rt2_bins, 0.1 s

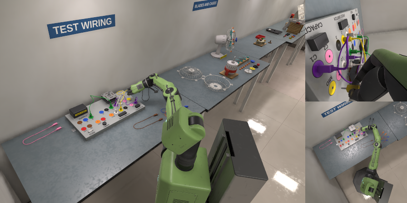R 404 -738 85, 63 -36 -69, 57 82 10, 0, tips 16 36 124, 16 56 125, 7 45 63, -10 43 56. Base. Camera 160 462 957, 5 -79 -61, -99 -12 9

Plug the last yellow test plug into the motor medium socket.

0 128 128 127 128 128 128 254 127 123 130 127 133 131 128 128 128 128 128 128 128 128 128
